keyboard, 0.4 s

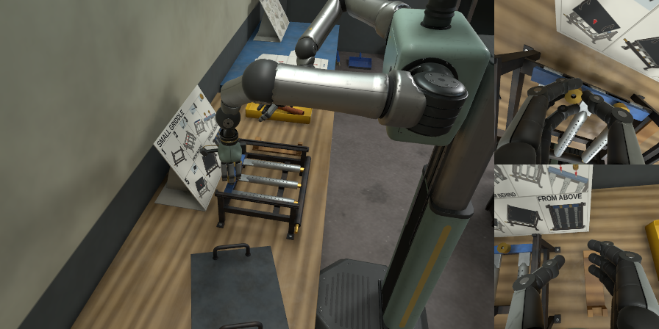R 59 741 1255, -60 79 14, 21 -1 98, 37, tips 0 -28 145, 23 26 147, 0 27 147, -23 26 147. L -60 824 984, 0 100 0, -12 0 99, 23, tips 0 16 144, 23 -1 141, 0 -24 147, -23 0 140. Base. Camera 933, 0 62 79, 100 1 0

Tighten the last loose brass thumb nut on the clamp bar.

R> x1 L> d1 s1 e47 x15
